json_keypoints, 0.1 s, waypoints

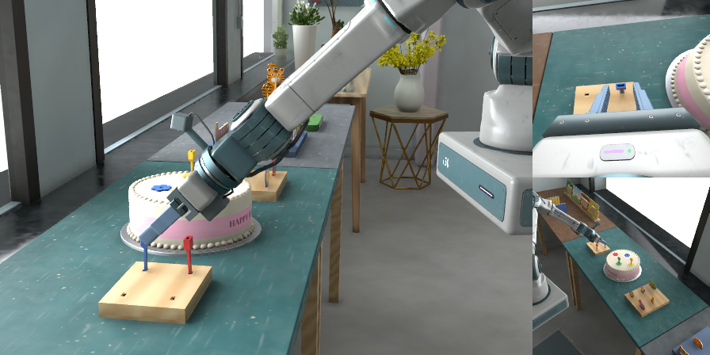R 687 175 86, 70 -17 -69, -24 -97 0, 42. Camera 596 1168 429, -7 -96 -26, -100 7 0
{"arm": {"points": [602.9, 195.4, 169.3, 694.3, 205.5, 86.2, 679.7, 145.3, 85.9]}}

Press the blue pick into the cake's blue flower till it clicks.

{"arm": {"points": [618.7, 191.6, 152.9, 709.8, 201.6, 69.4, 695.3, 141.4, 69.4]}}
